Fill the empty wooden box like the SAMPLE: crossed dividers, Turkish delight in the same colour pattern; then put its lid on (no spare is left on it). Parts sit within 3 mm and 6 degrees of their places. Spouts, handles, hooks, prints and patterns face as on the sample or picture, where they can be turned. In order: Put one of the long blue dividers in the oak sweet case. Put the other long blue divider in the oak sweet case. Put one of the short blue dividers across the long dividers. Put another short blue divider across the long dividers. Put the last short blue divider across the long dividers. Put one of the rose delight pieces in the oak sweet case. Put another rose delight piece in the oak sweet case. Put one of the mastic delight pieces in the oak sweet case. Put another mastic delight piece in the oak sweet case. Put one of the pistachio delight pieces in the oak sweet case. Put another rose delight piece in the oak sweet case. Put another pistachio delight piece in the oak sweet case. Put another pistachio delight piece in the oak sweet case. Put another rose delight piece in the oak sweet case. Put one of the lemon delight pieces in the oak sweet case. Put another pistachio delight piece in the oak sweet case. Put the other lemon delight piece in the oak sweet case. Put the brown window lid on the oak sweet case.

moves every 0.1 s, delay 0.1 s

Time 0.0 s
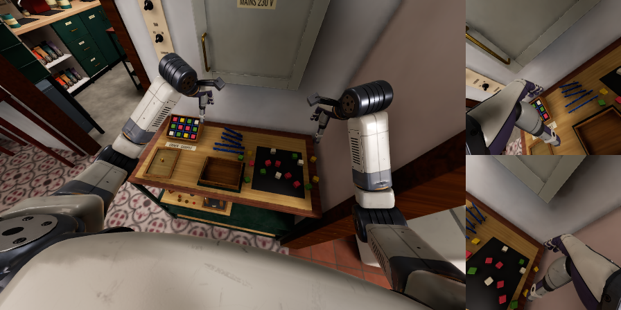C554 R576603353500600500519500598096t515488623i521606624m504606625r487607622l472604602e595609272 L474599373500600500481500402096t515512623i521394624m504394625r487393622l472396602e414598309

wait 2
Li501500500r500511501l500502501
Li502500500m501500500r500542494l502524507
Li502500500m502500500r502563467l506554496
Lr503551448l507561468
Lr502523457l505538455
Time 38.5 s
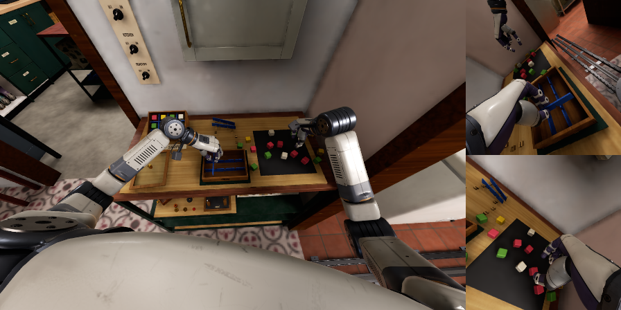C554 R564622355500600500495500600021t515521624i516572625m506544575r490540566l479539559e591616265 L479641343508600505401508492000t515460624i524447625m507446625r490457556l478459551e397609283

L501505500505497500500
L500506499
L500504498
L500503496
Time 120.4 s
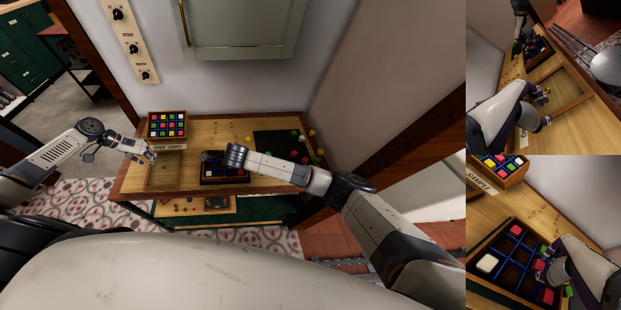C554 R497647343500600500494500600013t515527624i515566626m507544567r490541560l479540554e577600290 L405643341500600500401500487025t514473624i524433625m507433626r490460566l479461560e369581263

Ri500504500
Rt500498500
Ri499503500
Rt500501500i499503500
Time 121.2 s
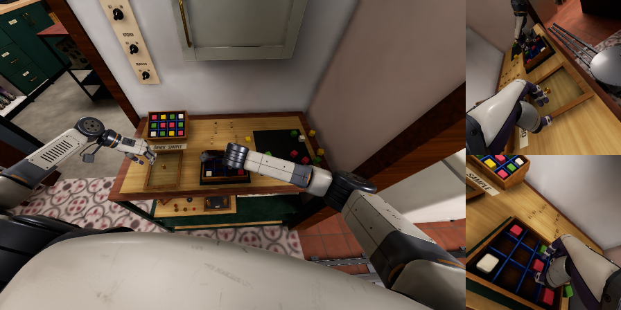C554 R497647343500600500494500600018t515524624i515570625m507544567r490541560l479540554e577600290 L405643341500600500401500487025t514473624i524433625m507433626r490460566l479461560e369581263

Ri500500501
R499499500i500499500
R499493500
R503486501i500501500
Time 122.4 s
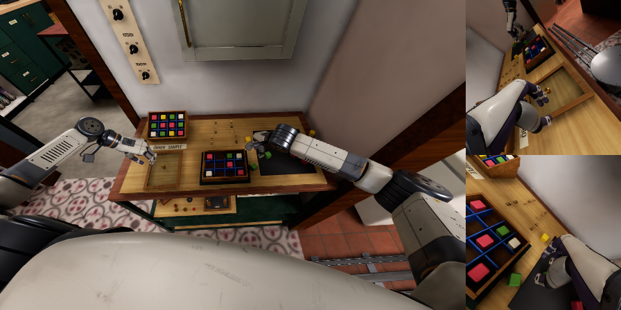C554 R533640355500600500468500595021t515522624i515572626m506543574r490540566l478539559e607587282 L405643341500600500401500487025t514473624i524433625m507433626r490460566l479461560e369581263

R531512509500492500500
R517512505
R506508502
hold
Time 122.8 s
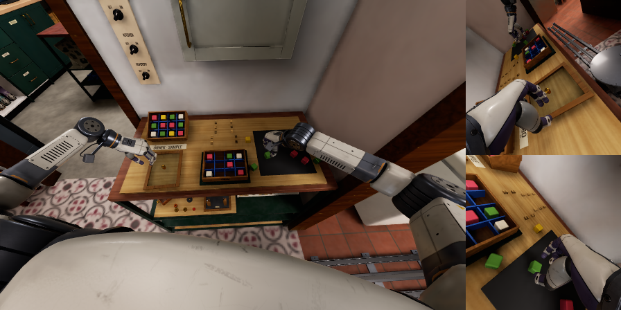C554 R542645358500600500461500592021t515522624i515572626m506543574r490540566l478539559e611586279 L405643341500600500401500487025t514473624i524433625m507433626r490460566l479461560e369581263

hold
hold
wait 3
R500504500
R500508499
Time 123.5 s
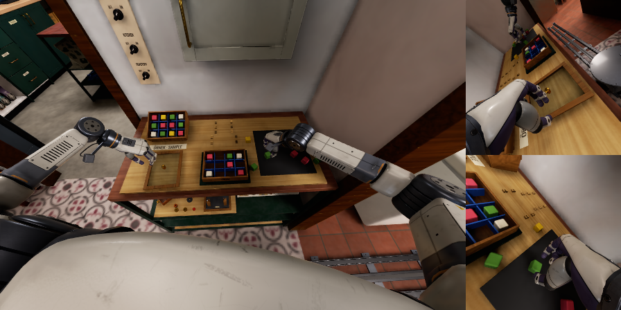C554 R542645358500600500461500592021t515522624i515572626m506543574r490540566l478539559e611587279 L405643341500600500401500487025t514473624i524433625m507433626r490460566l479461560e369581263

R500510499
R500509500
R500506501
hold
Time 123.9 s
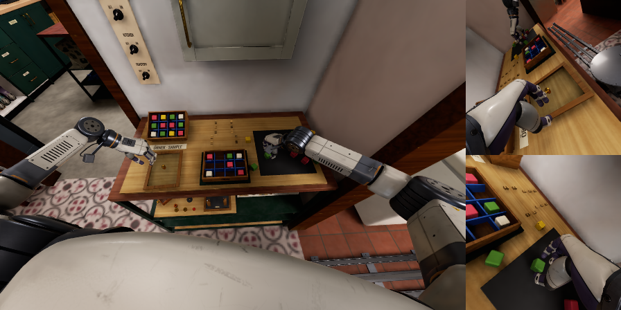C554 R542649358500600500461500592021t515522624i515572626m506543574r490540566l478539559e610588278 L405643341500600500401500487025t514473624i524433625m507433626r490460566l479461560e369581263

hold
Rt500505500i500494500
hold
Ri500493500
Rt500504500i500493500
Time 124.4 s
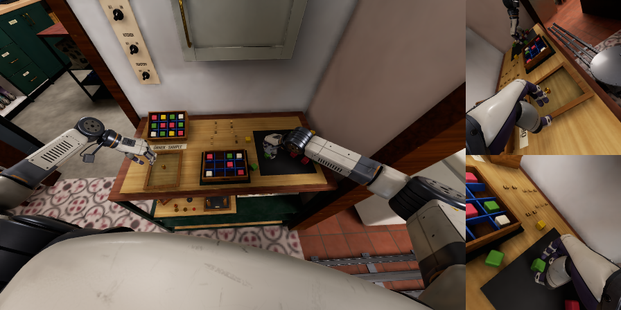C554 R542649358500600500461500592014t515526624i515567626m506543574r490540566l478539559e610588278 L405643341500600500401500487025t514473624i524433625m507433626r490460566l479461560e369581263

Rt500504500i500493500
Rt500501500i500496499
Rt500505499i501494498m500500498r500500498l501500498
Rm500500497r500500497
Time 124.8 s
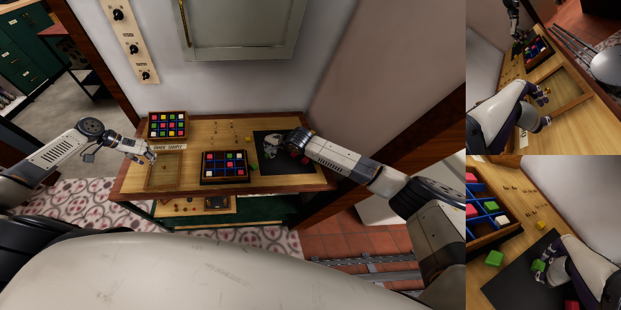C554 R542649358500600500461500592013t515526625i515564626m506543574r490540566l478539559e610588278 L405643341500600500401500487025t514473624i524433625m507433626r490460566l479461560e369581263

R501500500t501509498i501493498m500500497l501500497
R501496500t501508498m500500497r500500497
R500490500
R500479500500501500500m500500497r500501498l500501498
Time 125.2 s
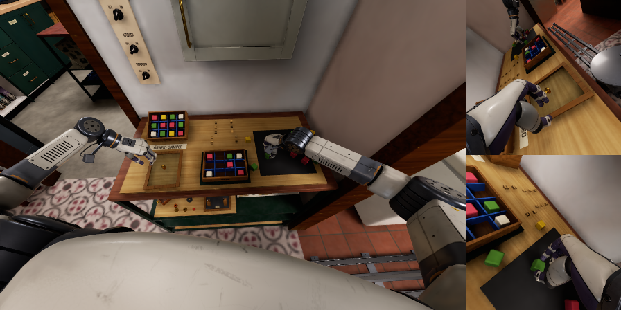C554 R542648358500600499461500592012t515527624i515564626m506544570r490540562l479539556e611588278 L405643341500600500401500487025t514473624i524433625m507433626r490460566l479461560e369581263

R497471499500504500500
R485469494500507500500
R469474488500510500500e488498513
R457483484500511500500e479504517
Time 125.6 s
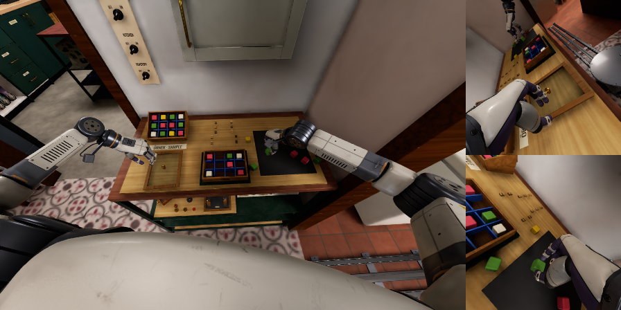C554 R538638356499600500467500594012t515527624i515564626m506544568r490541561l479540555e609585281 L405643341500600500401500487025t514473624i524433625m507433626r490460566l479461560e368581263

R453491482500511499500
R451497480500511499500
R451501480500512500500
R456509483500511500500
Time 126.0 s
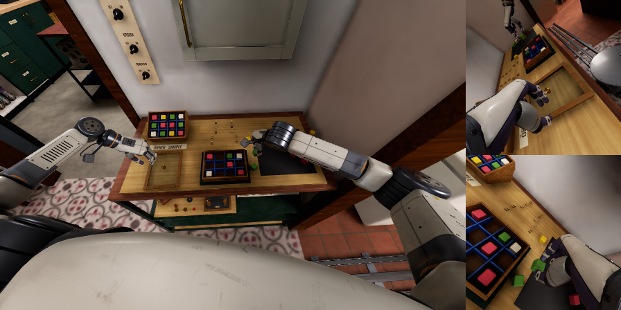C554 R520634349500600500482500598012t515527624i515564626m506544568r490541561l479540555e597590287 L405643341500600500401500487025t514473624i524433625m507433626r490460566l479461560e369581263

R464518486500510500500e466517509
R478525491500507500500e477514503
R491528496
R499523499
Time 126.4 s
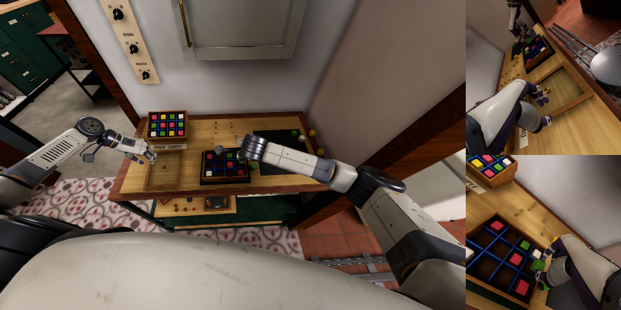C554 R508641344500600500494500600012t515527624i515564626m506544568r490541561l479540555e588596289 L405643341500600500401500487025t514473624i524433625m507433626r490460566l479461560e369581263

R501516500500500500500t500505499i501494499m500500499r500500499
Rt500502500i500498500m500500499
R500503500t500499500i500501500m500500501r500500501
Rt500497500i500503500m500500501r500500501
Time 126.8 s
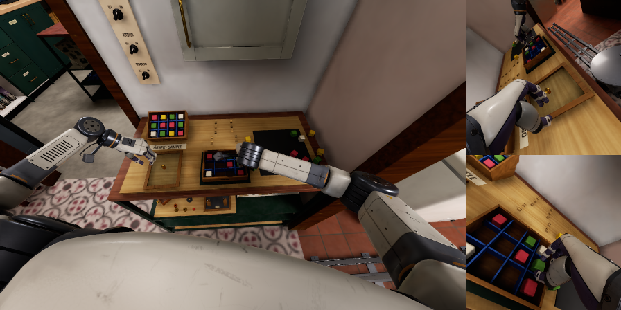C554 R508647344500600500495500600013t515526625i515564626m506544567r490541560l479540554e587598288 L405643341500600500401500487025t514473624i524433625m507433626r490460566l479461560e369581263

Rt500496500i500504500
hold
Rt501500500i499504500m500500501r500500501l500500501
Rt500501500
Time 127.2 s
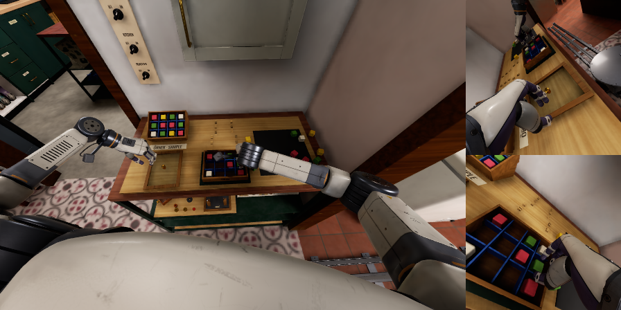C554 R508647344500600500494500600018t515523625i515568626m507544569r490541561l479540555e587598288 L405643341500600500401500487025t514473624i524433625m507433626r490460566l479461560e369581263

Ri499504499
Ri500505500
Ri500505500
Ri500501500
Ri500498500m500500502r500500501l500500501
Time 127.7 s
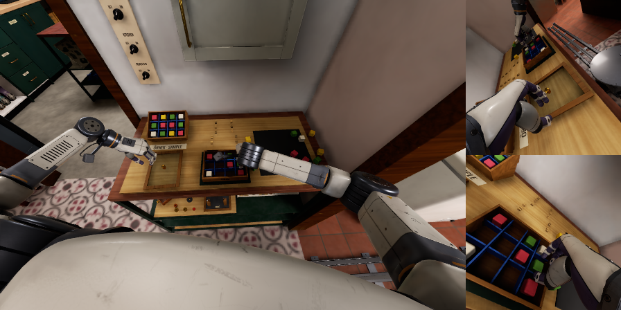C554 R508647344500600500494500600019t515524625i515572626m507544569r490541562l478540555e587598287 L405643341500600500401500487025t514473624i524433625m507433626r490460566l479461560e369581263

Rr500500502
Ri500498500m500500502l501499503
Rm500500502r500500502
R499498499502500500500m500500502r500500502
R498496498507500500500m500500502l500500501
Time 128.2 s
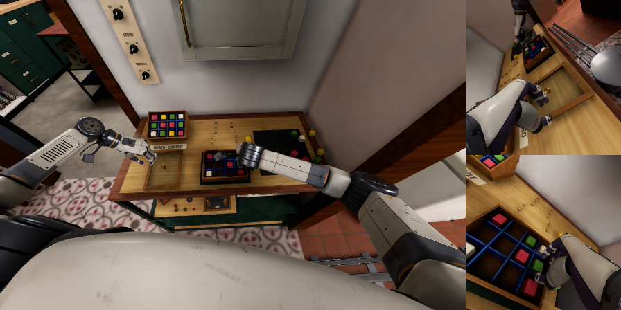C554 R508646344500600501494499600018t515524625i515570626m507543572r490541565l479539559e587598287 L405643341500600500401500487025t514473624i524433625m507433626r490460566l479461560e369581263

R497495497511500501500
R495496496511500501500
R495497499511500501500m500500501
R496499502511500500500
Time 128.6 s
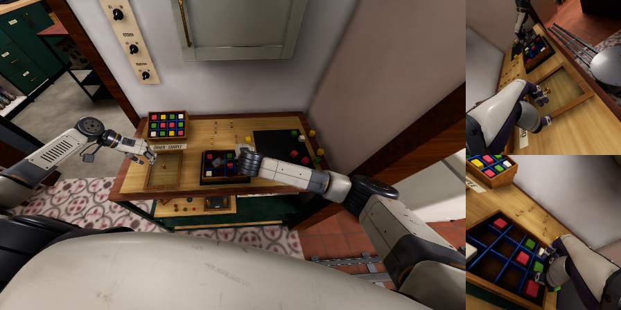C554 R506645344499599515494485599018t515524625i515570626m507543573r490541565l479539559e588600285 L405643341500600500401500487025t514473624i524433625m507433626r490460566l479461560e369581263

R498500505508500500500i500499500
R499500505504500500500r500500501
R500500504
hold
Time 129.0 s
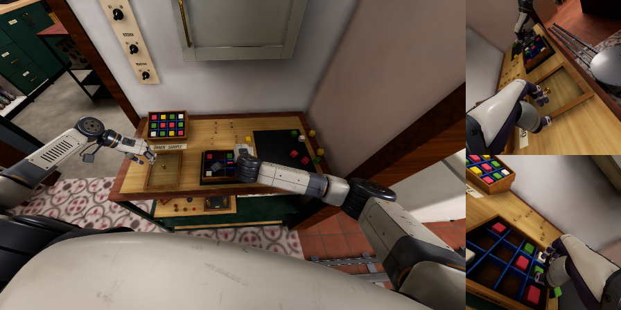C554 R506645346499597522495478597018t515524625i515570626m507543574r490541566l479539559e588601285 L405643341500600500401500487025t514473624i524433625m507433626r490460566l479461560e369581263

R500500501
hold
R500499499t500501500
R500497496
R501494494499500500500e503496502
R501491494495500500500e502493505
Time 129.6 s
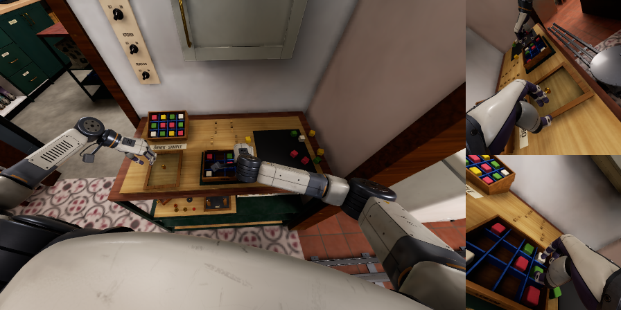C554 R506644345499598522495478597017t515524625i515570626m507543574r490541566l479539559e588601285 L405643341500600500401500487025t514473624i524433625m507433626r490460566l479461560e369581263

R500491495494500500500e501493505
hold
R500499499
hold
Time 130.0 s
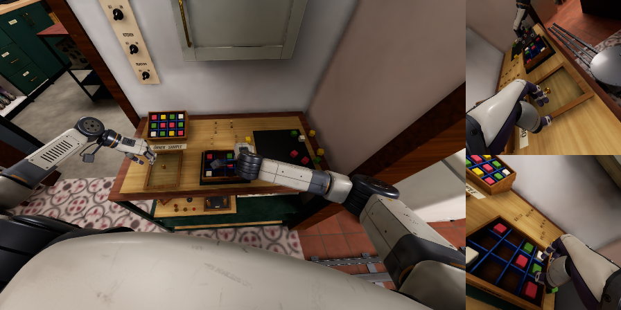C554 R506642343499599517495483598017t515524625i515570626m507543574r490541566l479539559e588599286 L405643341500600500401500487025t514473624i524433625m507433626r490460566l479461560e369581263

hold
R501496505
R501492510
R501492517
R502497521499500500500
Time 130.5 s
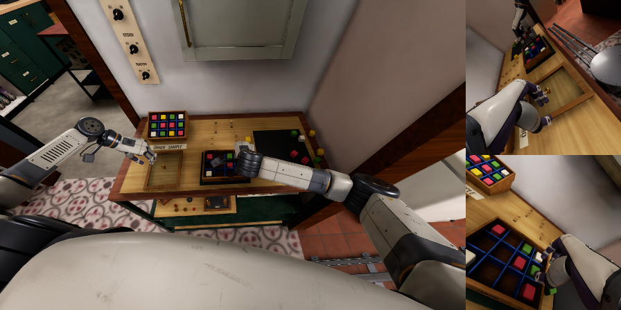C554 R506640346499599517495483598017t515524625i515570626m507543574r490541566l479539559e588598287 L405643341500600500401500487025t514473624i524433625m507433626r490460566l479461560e369581263

R502502523
R502507522
R502511515
R501512507500500500500e498500501
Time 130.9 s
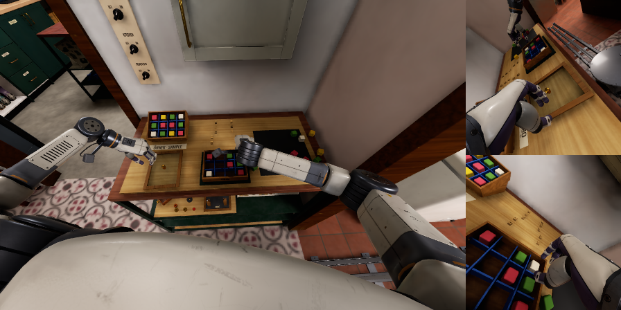C554 R507641354499599516495484599017t515524625i515570626m507543574r490541566l479539559e586597289 L405643341500600500401500487025t514473624i524433625m507433626r490460566l479461560e369581263

R500509501
hold
hold
hold
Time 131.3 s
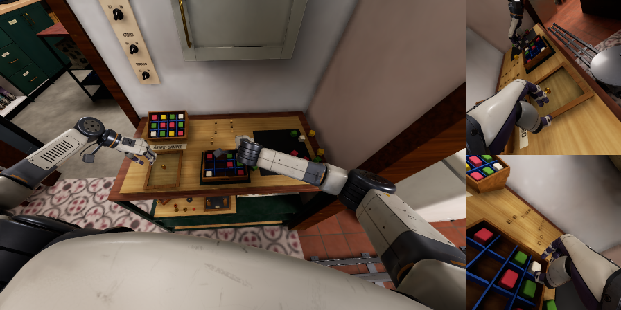C554 R507644355499599516495484599017t515524625i515570626m507543574r490541566l479539559e586597289 L405643341500600500401500487025t514473624i524433625m507433626r490460566l479461560e369581263

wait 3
R501501501
R502503502
R502503504504500500500
R500502505507500500500
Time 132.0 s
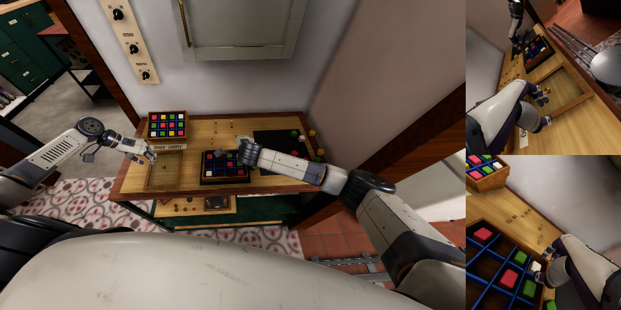C554 R508645356499599517495483598017t515524625i515570626m507543574r490541566l479539559e586598288 L405643341500600500401500487025t514473624i524433625m507433626r490460566l479461560e369581263

R500501504506500500500
R500500503
R500500502
R500500502
